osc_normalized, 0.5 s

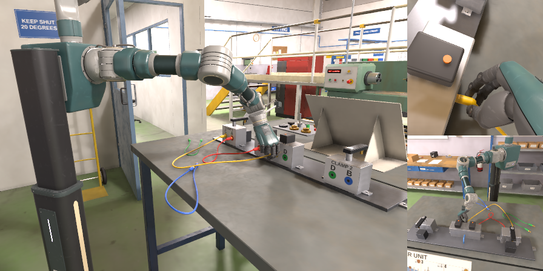R 366 -651 55, 36 4 -93, -70 -64 -31, 3, tips 13 38 124, 26 58 125, 5 54 125, -10 41 57, -22 41 51. Base. Camera -683 -755 415, 90 34 -26, 35 -94 -2

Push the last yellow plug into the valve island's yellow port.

[0.041, -0.026, 0.010, 0.000, 0.003, 0.011, 1.00, 0.001, 0.008, -0.004, 0.000, 0.000, 0.000, -0.004, -0.007, -0.004, 0.001, 0.009, -0.005, 0.000, 0.000, 0.000, -0.001, 0.001, -0.001]
